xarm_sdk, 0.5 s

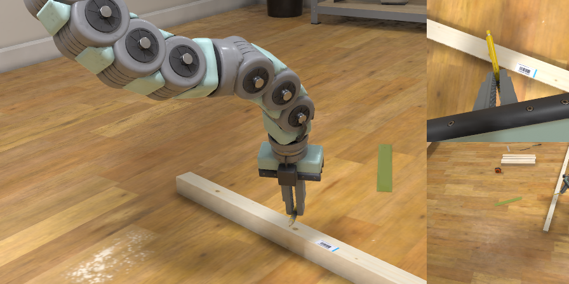R 417 -286 124, 36 1 -93, 3 -100 0, 9. Base. Camera -723 -531 705, 88 31 -36, 32 -95 -5
arm.set_servo_cartesian([416.5, -285.8, 123.8, -180.0, -20.9, 1.6])
arm.set_gripper_position(70)
base.move(0.0, 0.0, 0.0)

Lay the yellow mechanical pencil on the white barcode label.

arm.set_servo_cartesian([415.2, -322.8, 108.7, -179.8, -21.0, -1.5])
arm.set_gripper_position(0)
base.move(-0.2, 0.1, 0.0)
